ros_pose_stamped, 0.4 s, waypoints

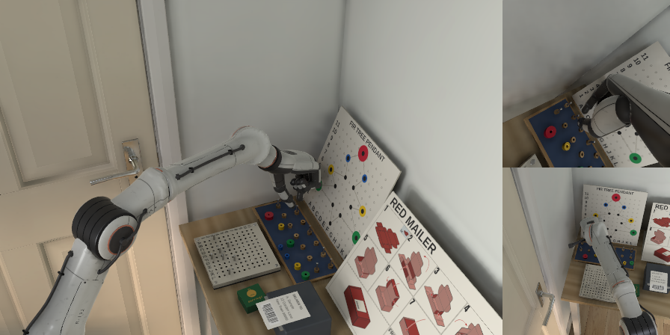R 840 -100 68, 5 -17 -98, 99 -13 7, 2, tips 21 50 177, 23 84 178, 9 62 105, -14 57 94, -31 55 84. Base. Camera -246 -789 1169, 63 48 -61, 60 -80 -2
pose: {position: {x: 0.8397, y: -0.0997, z: 0.0680}, orientation: {x: 0.752, y: 0.653, z: -0.038, w: 0.080}}
gripper: {position: 0.0018}
thumb: {thumb_x: 0.0212, thumb_y: 0.0495, thumb_z: 0.1766}
index: {index_x: 0.0225, index_y: 0.0836, index_z: 0.1785}
middle: {middle_x: 0.0088, middle_y: 0.0617, middle_z: 0.1050}
ring: {ring_x: -0.0142, ring_y: 0.0572, ring_z: 0.0937}
little: {little_x: -0.0306, little_y: 0.0551, little_z: 0.0845}
base: {forward: 0.0000, left: 0.0000, turn_left: 0.000}

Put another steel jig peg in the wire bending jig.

pose: {position: {x: 0.8482, y: -0.1010, z: 0.0636}, orientation: {x: 0.752, y: 0.652, z: -0.033, w: 0.086}}
gripper: {position: 0.0019}
thumb: {thumb_x: 0.0213, thumb_y: 0.0501, thumb_z: 0.1766}
index: {index_x: 0.0222, index_y: 0.0831, index_z: 0.1786}
middle: {middle_x: 0.0088, middle_y: 0.0617, middle_z: 0.1051}
ring: {ring_x: -0.0143, ring_y: 0.0572, ring_z: 0.0939}
little: {little_x: -0.0302, little_y: 0.0552, little_z: 0.0836}
base: {forward: -0.0001, left: 0.0000, turn_left: 0.000}
